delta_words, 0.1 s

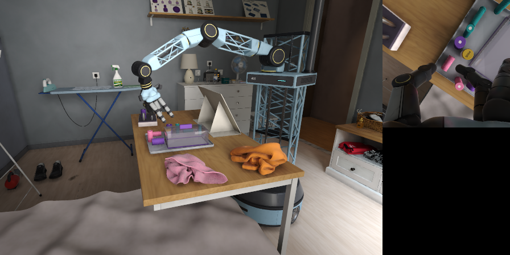R -219 316 1258, 15 94 31, 73 11 -68, 45, tips 0 -35 176, 30 125 157, 0 33 178, -30 125 157. Base. Camera 1223, 0 30 95, 100 0 0

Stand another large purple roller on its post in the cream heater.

R right 13 down 3 near 28 tipnear 8 cw 7 close 1t500500500i500500500m500501500r500501500 B500500500
